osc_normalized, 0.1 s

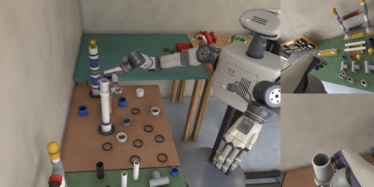R 578 -454 275, 58 25 -78, 40 -92 1, 32, tips 15 15 124, 15 79 125, 6 45 65, -10 42 57, -22 42 52. L 589 209 416, 0 0 -100, -100 0 0, 96, tips 15 12 123, 21 -106 124, 4 -106 125, -13 -107 122, -28 -104 102. Camera 1148 368 1015, -56 -56 -61, -73 68 5

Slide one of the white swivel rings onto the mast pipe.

[-0.001, 0.003, -0.148, 0.000, 0.000, 0.000, 0.64, 0.000, 0.000, 0.000, 0.000, 0.000, 0.000, 0.000, 0.000, 0.000, 0.000, 0.000, 0.000, 0.000, 0.000, 0.000, 0.000, 0.000, 0.000, 0.000, 0.000, 0.000, -1.00, 0.000, 0.000, 0.000, 0.000, 0.000, 0.000, 0.000, 0.000, 0.000, 0.000, 0.000, 0.000, 0.000, 0.000, 0.000]
